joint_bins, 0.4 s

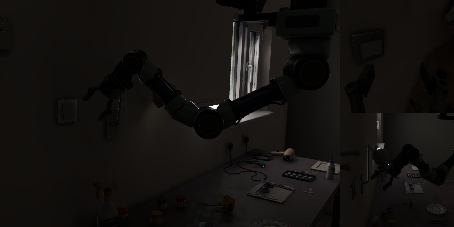R joints -37 55 81 -17 -93 -73, 602 362 1263, 69 15 -70, -69 -14 -71, 77. Torso joints 366. Base. Camera -285 1140 1423, 58 -80 -15, -81 -59 3

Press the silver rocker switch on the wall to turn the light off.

125 121 143 126 120 127 255 128 128 128 128
